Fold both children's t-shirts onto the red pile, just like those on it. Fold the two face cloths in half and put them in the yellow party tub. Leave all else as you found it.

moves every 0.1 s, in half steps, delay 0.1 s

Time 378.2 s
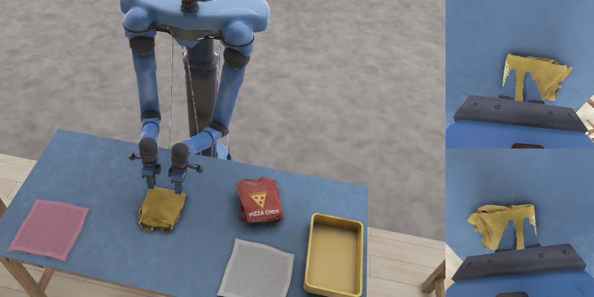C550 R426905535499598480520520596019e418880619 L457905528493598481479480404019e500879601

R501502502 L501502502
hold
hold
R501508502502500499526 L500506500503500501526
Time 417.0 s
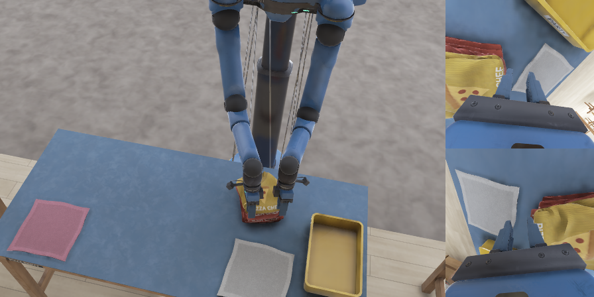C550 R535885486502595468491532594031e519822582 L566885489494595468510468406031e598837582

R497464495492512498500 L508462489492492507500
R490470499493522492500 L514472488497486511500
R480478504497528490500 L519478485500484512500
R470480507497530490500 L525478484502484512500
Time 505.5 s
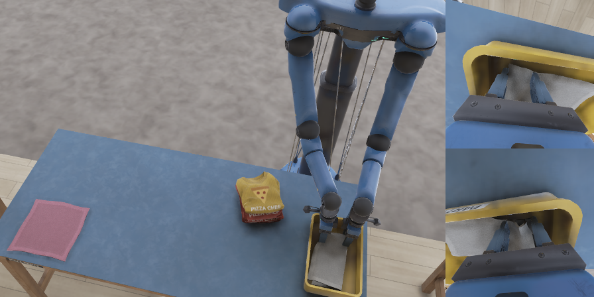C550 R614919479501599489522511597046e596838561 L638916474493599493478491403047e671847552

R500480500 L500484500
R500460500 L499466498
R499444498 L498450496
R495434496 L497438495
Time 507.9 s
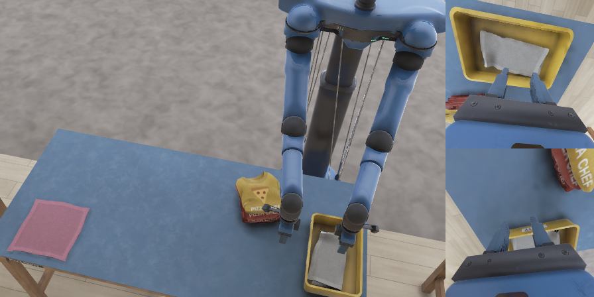C550 R565877456500600500527500596046e574807535 L620877446500600500475500403047e653808518

hold
hold
hold
hold
hold
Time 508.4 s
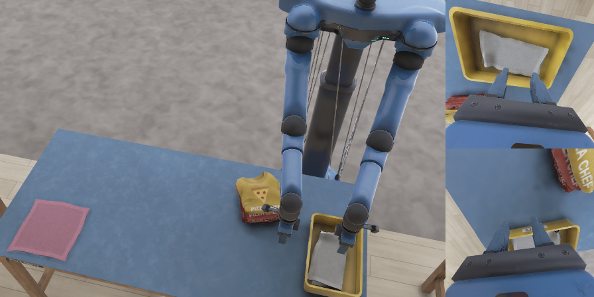C550 R565877456500600500527500596046e573806535 L620877446500600500475500403047e653807518

B500497500
B500492500
L498498501 B500488500
B500484500
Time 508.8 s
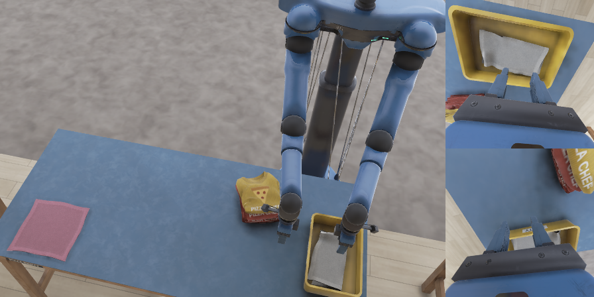C550 R564877456500600500527500596046e572806535 L619877446499600500475500403047e652807518

B500480500
B501476500
B501473500
B500470500
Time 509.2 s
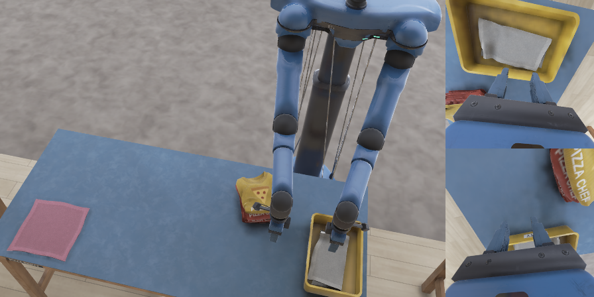C550 R555877458500600500527500596046e563806537 L610877448499600500475500403047e643807520

B500467499
B500463499
B500459500
B500456500
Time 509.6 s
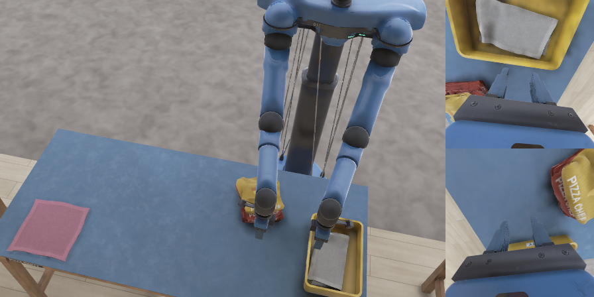C550 R540877461500600500527500596046e549806540 L595877451499600500475500403047e629807523

B501453499
B501450499
B501448500
B500446500
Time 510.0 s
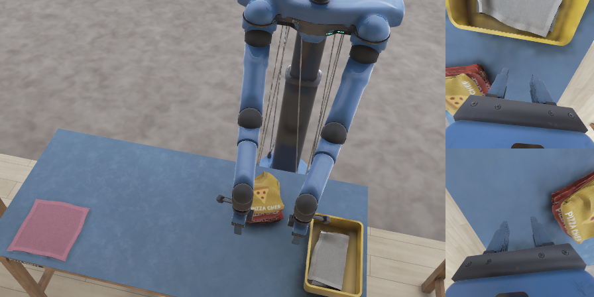C550 R520877466500600500527500596046e528806545 L575877456499600500475500403047e608807528

B500443499
B500441499
B501439500
B501437500
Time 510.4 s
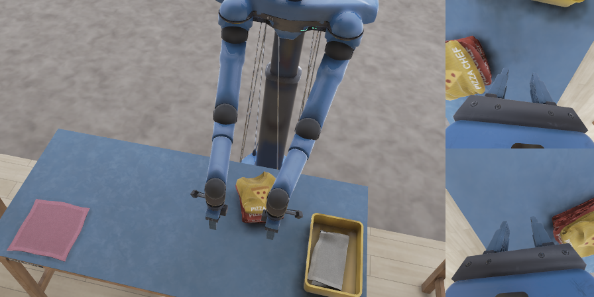C550 R495877472500600500527500596046e504806551 L550877462499600500474500403047e583807534

B501435499
B500434499
B500433499
B501433499
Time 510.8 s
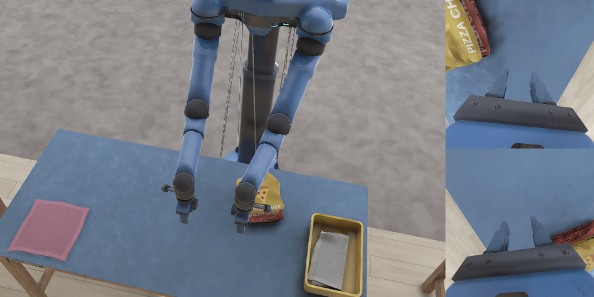C550 R466877478500600500528500596046e475806557 L521877468500600500474500403047e555807540

B501432499
B501431500
B500430500
B501431499
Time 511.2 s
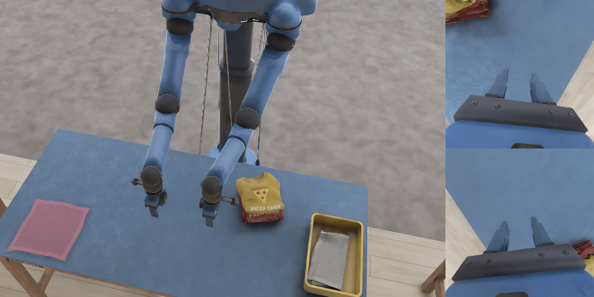C550 R436877485500600500528500596046e445806564 L491877475500600500474500403047e525807547

B501432499
B501432499
B500432500
B500433500
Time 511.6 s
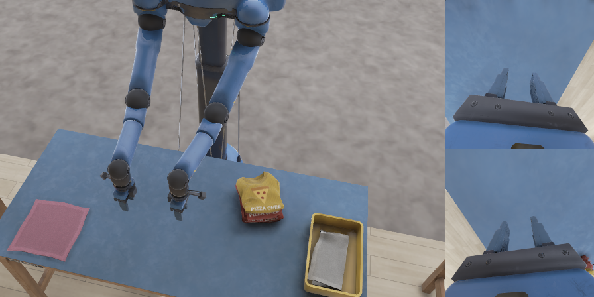C550 R405877492500600500528500596046e415806571 L460877482500600500474500403047e495807553

B500434499
B501435499
B501437499
B501439500
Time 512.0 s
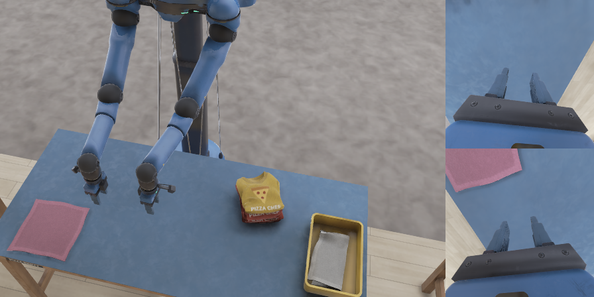C550 R376877500500600500528500596046e386806578 L431877489500600500474500404047e465807560

B500441499
R503498501 B500443499
B501446499
B501448500
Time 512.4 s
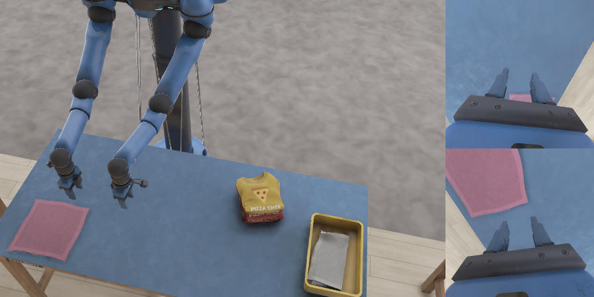C550 R350877506500600500529500596046e360806584 L405877495500600500473500404047e439807567

B500450500
B500453500
B501456499
B501460499
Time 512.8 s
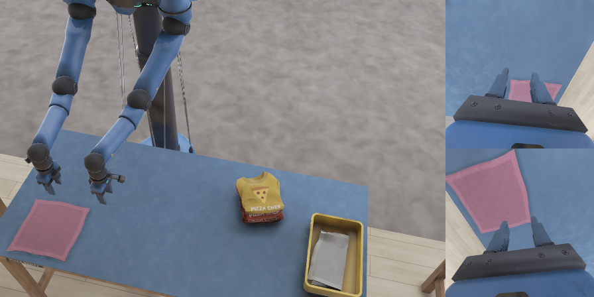C550 R328877511500600500529500596046e338806590 L383877500500600500473500404047e417807572

B500463500
B500466500
B500469500
B500473500
